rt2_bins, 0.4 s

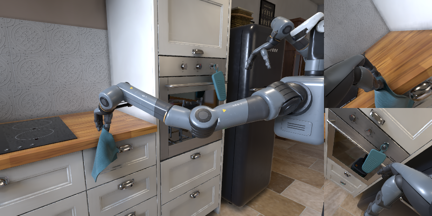R 343 -130 1216, 0 0 -100, 100 0 0, 96, tips 17 -13 122, 29 106 123, 6 107 125, -18 107 121. L 640 660 944, 25 -3 -97, -97 0 -25, 0, tips 16 -35 125, 24 -50 125, 6 -51 125, -13 -48 121. Camera -194 946 1201, 79 -58 -19, -60 -80 -1

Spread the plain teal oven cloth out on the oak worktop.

0 128 128 128 128 128 128 0 128 128 128 128 128 128 128 128 128 128 128 128 162 82 125 128 135 125 255 128 128 128 128 128 128 128 128 128 128 128 128
